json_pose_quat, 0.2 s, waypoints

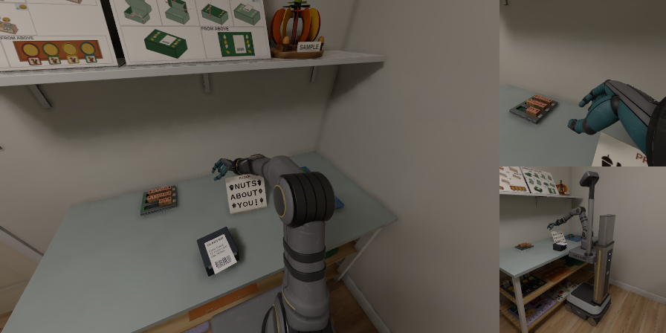R 590 67 201, 14 68 -72, 98 -1 18, 18, tips 13 18 104, 13 61 106, 5 37 62. Base. Camera 20 128 676, 74 -28 -61, -36 -93 0
{"arm": {"position": [0.590, 0.067, 0.201], "rotation": [0.198, -0.634, -0.676, -0.321], "gripper": 0.018, "thumb": [0.013, 0.018, 0.104], "index": [0.013, 0.061, 0.106], "middle": [0.005, 0.037, 0.062]}, "base": [0.000, 0.000, 0.000]}

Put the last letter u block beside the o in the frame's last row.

{"arm": {"position": [0.562, -0.007, 0.221], "rotation": [0.213, -0.629, -0.671, -0.330], "index": [0.013, 0.060, 0.106]}}
